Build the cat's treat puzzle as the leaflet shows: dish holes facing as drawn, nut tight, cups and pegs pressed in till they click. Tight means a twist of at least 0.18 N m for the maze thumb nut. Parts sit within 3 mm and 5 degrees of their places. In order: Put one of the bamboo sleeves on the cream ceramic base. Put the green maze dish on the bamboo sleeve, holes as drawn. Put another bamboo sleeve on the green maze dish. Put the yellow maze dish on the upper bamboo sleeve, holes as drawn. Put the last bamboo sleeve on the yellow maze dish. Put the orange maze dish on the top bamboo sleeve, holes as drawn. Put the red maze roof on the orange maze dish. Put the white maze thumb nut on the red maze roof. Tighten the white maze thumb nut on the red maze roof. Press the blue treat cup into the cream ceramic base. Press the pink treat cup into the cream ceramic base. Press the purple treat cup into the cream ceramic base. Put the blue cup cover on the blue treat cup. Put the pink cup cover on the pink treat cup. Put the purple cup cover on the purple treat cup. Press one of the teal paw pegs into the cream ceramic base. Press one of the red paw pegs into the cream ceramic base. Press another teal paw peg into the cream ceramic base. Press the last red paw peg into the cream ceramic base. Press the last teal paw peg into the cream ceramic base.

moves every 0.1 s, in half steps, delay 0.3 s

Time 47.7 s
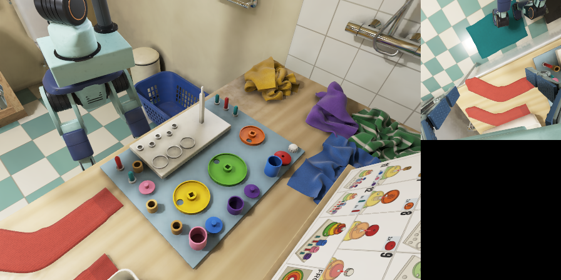C547 R376595346499600500583501556138e384494428

hold
B502503504
B508509512
B516517524
B523525533
B526530539
B526530540
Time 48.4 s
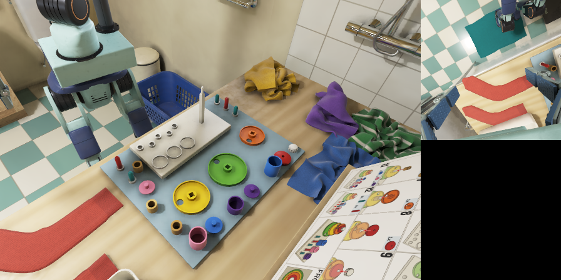C547 R382595346500600500581501558138e387494428

B524527537
B519521529
B512514519
hold
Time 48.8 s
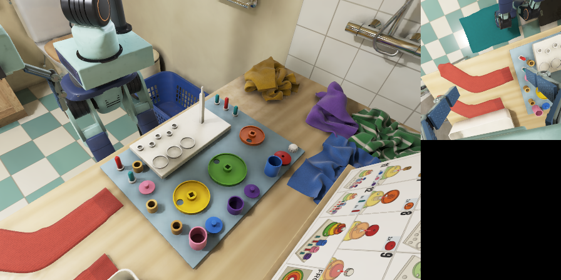C547 R412595344499600500574501567138e407494426

hold
hold
hold
hold
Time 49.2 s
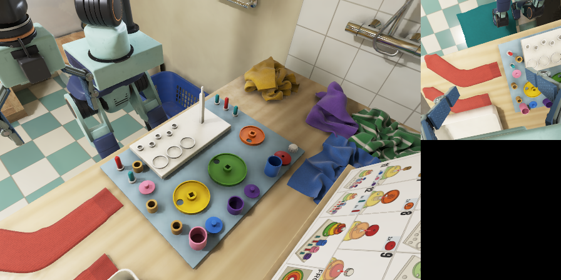C547 R424595345499600499571501571138e417494427

hold
R501500499500500500460
R516504496500500500460
R532514490500500500460
R549534484500500500460
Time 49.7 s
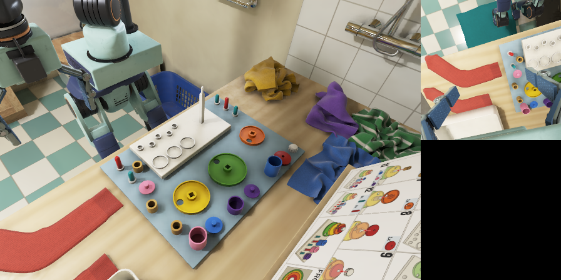C547 R424595345499600499571501571138e417494427

R563554481500498500460
R569564478500498500460
R572566478500500500460
R569568478500500500466
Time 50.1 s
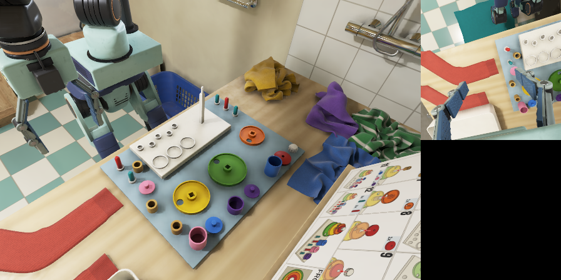C547 R434602341499600500570501571091e419496420

R566568478499498499500
R568570480
R565570480
R563572481
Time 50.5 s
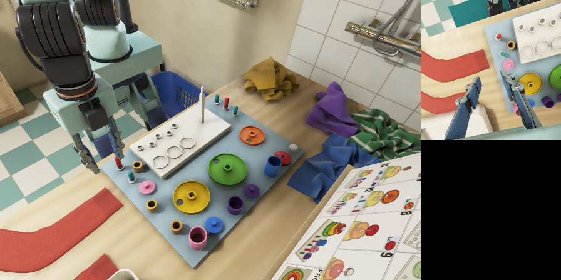C547 R447615337499600500570500571042e423501411

R558572481
R545560485
R528546491499498499500
R513522496
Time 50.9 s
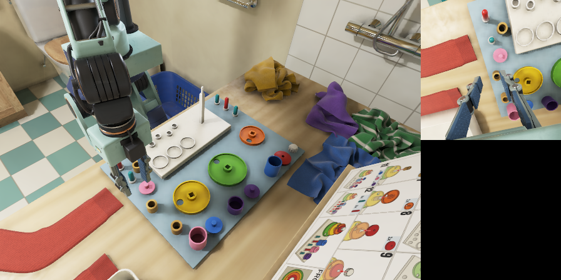C547 R462630333499600500570500572042e431510399

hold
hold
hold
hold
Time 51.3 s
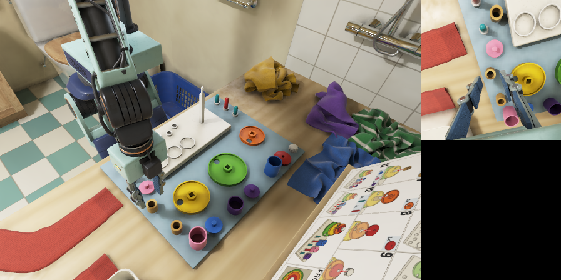C547 R467639331500600500569500572042e435516393

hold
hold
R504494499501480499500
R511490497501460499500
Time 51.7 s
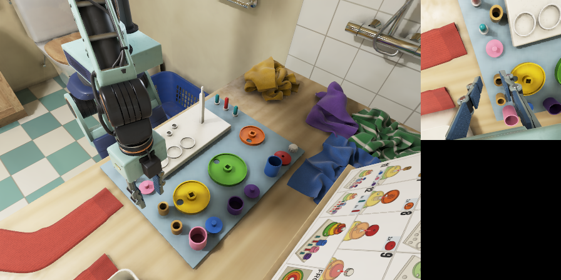C547 R467638331500600500569500572042e435516393

R516492496500448500500
R517496494499444501500
R518500496500440500500
R520504497500442500500
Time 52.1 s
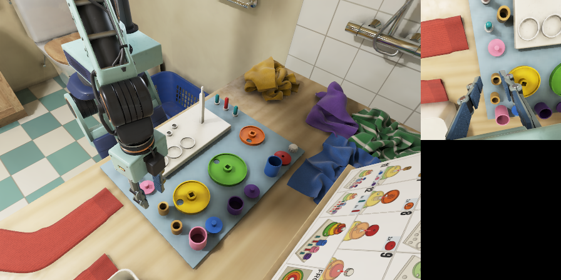C547 R468637330500600500554500584042e434516393

R518506496500452500500
R518510496500462500500
R511508497500478500500
hold
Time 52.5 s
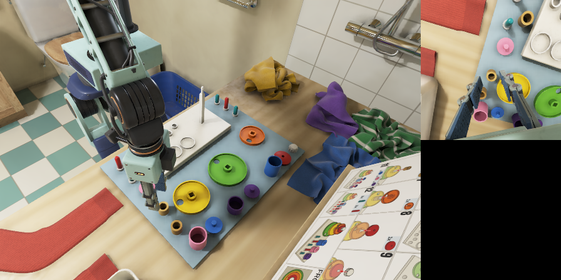C547 R473637329500600500513500599042e433518391

hold
hold
R500524500
R500548500
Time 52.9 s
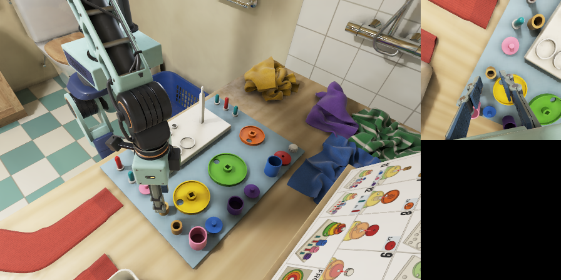C547 R474638329499600500499500600042e433520389

R500554500
R500540500
R499522501
hold
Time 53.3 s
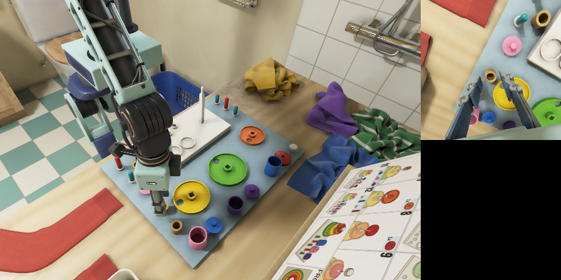C547 R475645329499600500499500600042e434522387

R499500499
hold
hold
hold
R500500500500500500460
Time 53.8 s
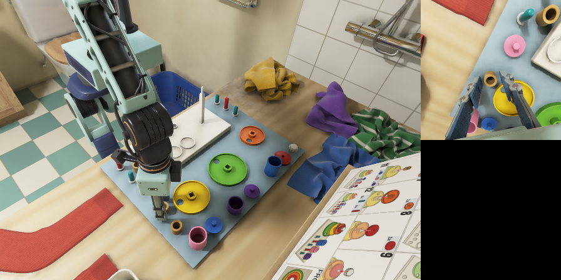C547 R475649329500600500500500600042e435525385

R500500500500500500460
R500500500500500500460
hold
hold
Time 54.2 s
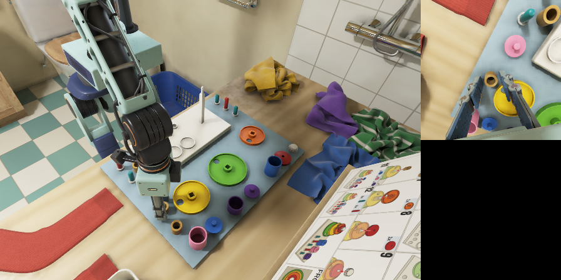C547 R474649329500600500500500600035e435525385

hold
hold
hold
R501480504
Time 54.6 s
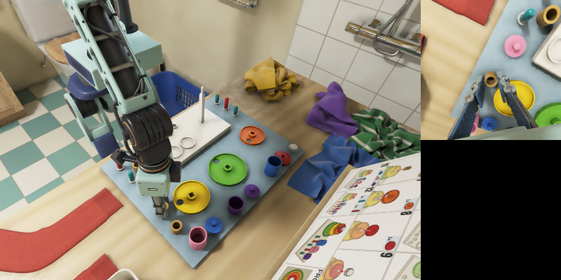C547 R474649329500600500500500600026e435525385

R504456510
R509438531
R515432554
R521434571
R523440579e491448558
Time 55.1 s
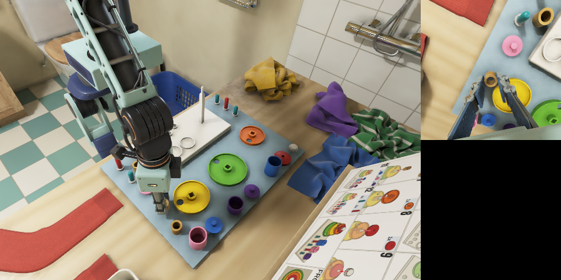C547 R475644330500600500500500600026e434522387

R523446582
R522450583
R525452589
R526454590
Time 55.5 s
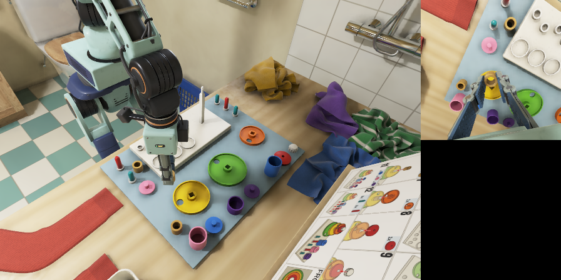C547 R479630344500600499500501600026e433510400

R526456590
R525458589
R524460590
R525462592
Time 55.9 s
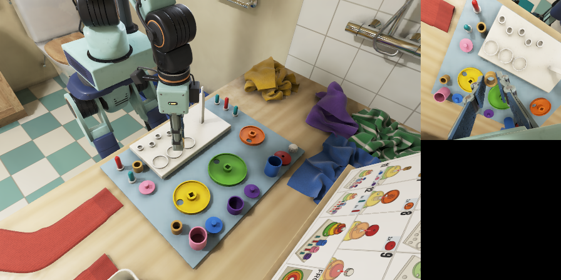C547 R484620363500600499500501600026e432500414

R526464593
R526464593
R526468590
R525474589
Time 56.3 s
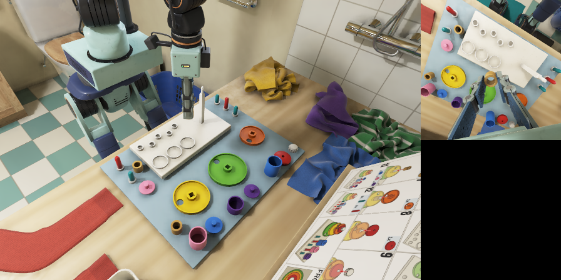C547 R489611383500600499500501600026e431494429

R521490571
R513504547
R507506521
hold
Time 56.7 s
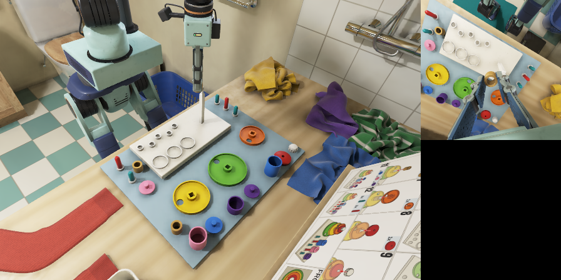C547 R495604405500600499500501600026e429491443

hold
hold
hold
R503516497
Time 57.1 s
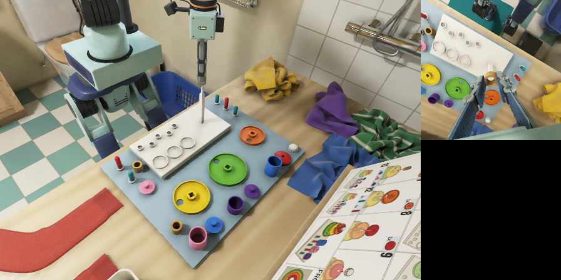C547 R497605409500600500500500600026e429491444

R504532496
R504538496
R501538499
R499536501
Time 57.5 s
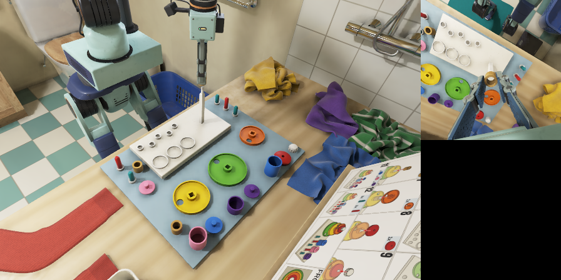C547 R497606408500600500500500600026e430491442

R500534500
R500544500
R500560500
R500570500
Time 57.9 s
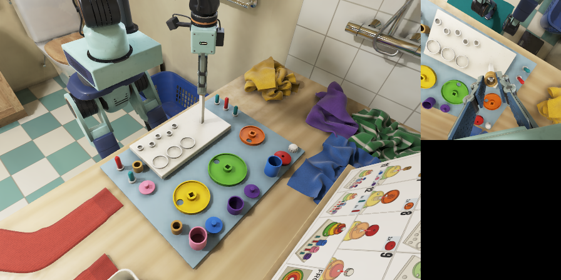C547 R497614408500600500500500600026e433492437

R499578499
R499582499
R499576499
R499560499
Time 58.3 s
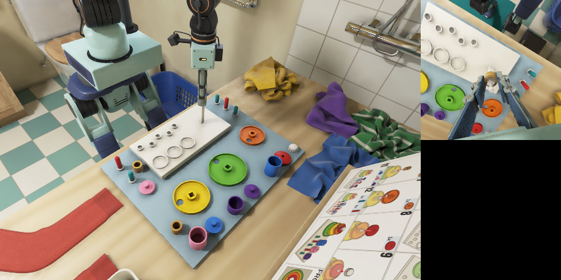C547 R497626408500600500500500600026e438495430

R499542499e524520473
R499520499
hold
hold
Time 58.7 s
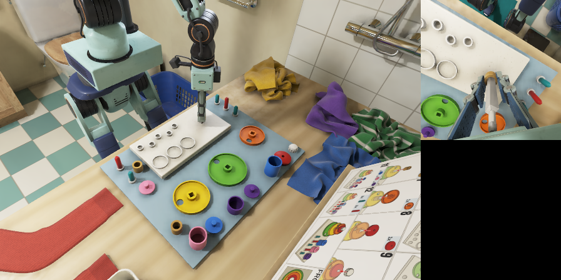C547 R497642408500600500500500600026e447501421

R499502499500500500514
hold
hold
hold
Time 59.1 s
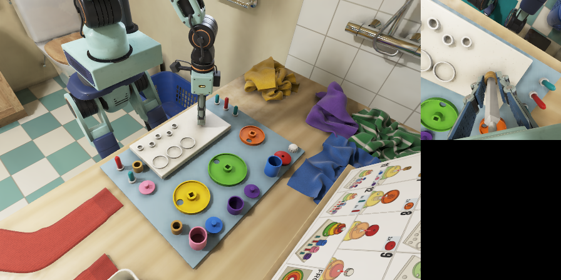C547 R497644408500600500500500600026e448502419

hold
hold
R500490500
R500472500500502500500
R500446500500508500500
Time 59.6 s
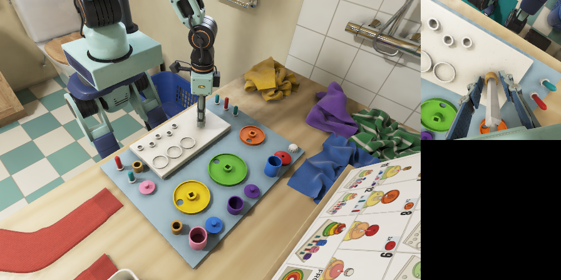C547 R497645408500600500500500600040e448503419

R501424499500516500500
R501408501500520500500
R501398501501522501500
R503400494501522501500
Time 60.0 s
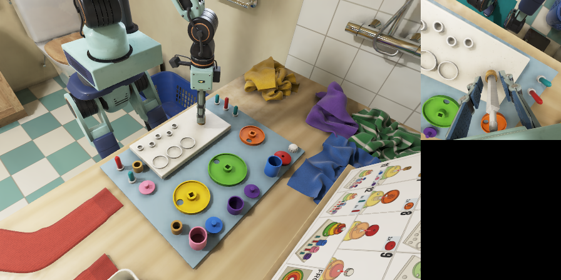C547 R497636408500600500504500600040e442498425

R508406483501522501500
R518426459501524501500
R532462430501524501500
R539502412501524501500
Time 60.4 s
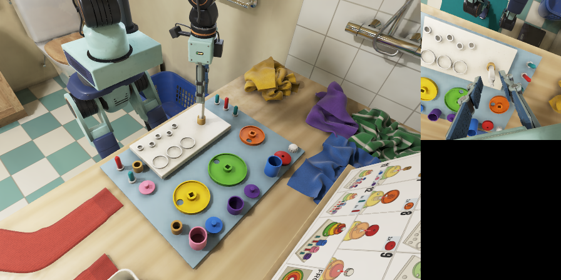C547 R497617408500600500518500598040e434493435

R539528409500524500500
R537544413499522499500
R537554416499522499500
R536562420500524500500
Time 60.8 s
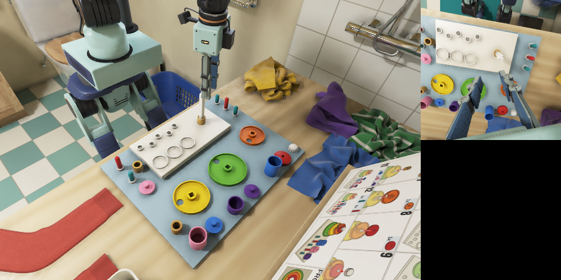C547 R504609392500600501537500593040e439496426

R533568426497524500500
R530576432497522500500
R526582439499522499500
R519578455499520499500
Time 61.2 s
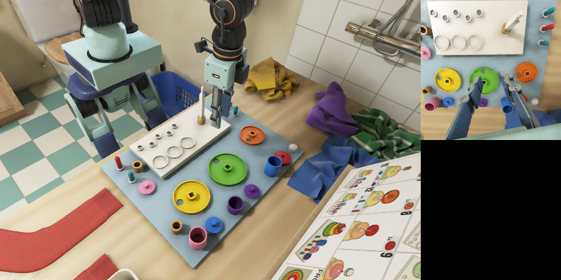C547 R511619377500600501551499586040e447504414

R511564474497516497500
R506540489
R501518496497502500500
hold
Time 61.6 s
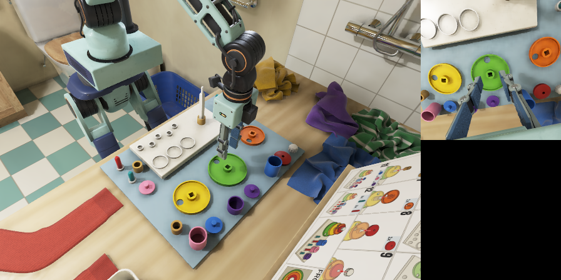C547 R517635364499600501564499577040e456516403

hold
hold
hold
R500524500e500512486
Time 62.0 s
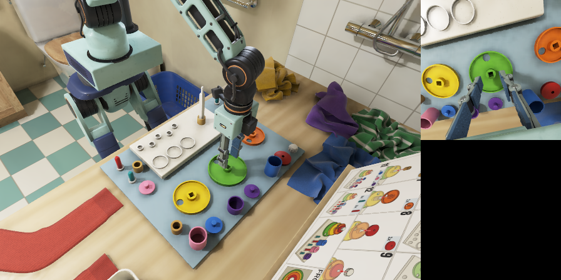C547 R518640363500600500566500575040e458519402

R500546500e507524479
R500548497e513524484
R501538499
R500520500
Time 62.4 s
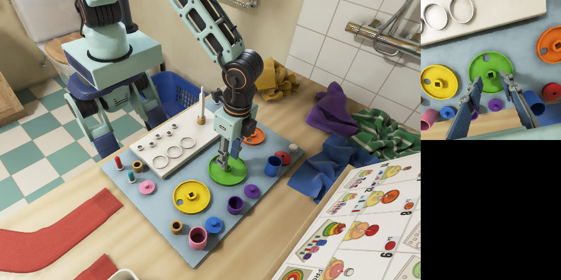C547 R517643363500600500566500575040e458520400

R500508500
hold
hold
R500498500500500500460
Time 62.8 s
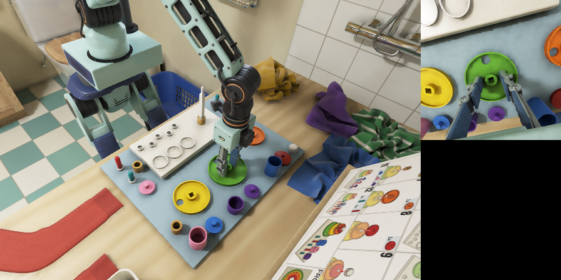C547 R518650362500600500566500575040e461524398

hold
R500500500
hold
hold
hold
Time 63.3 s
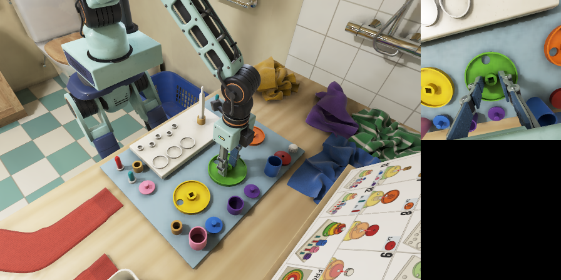C547 R518650362500600500566500575031e461524398

hold
hold
R500478500500492500500
R499452501500480500500
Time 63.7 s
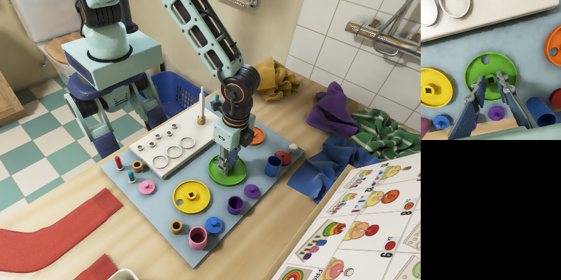C547 R518650362500600500566500575025e461524398

R497424509500464500500
R493408516500448500500
R488404527500440500500
R483404537501438499500
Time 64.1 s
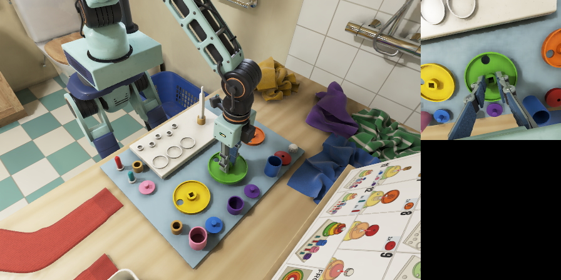C547 R518645362500600500561500579025e459521399

R478412551503440500500
R475422560501440501500
R471430570501438501500
R465440578501438501500
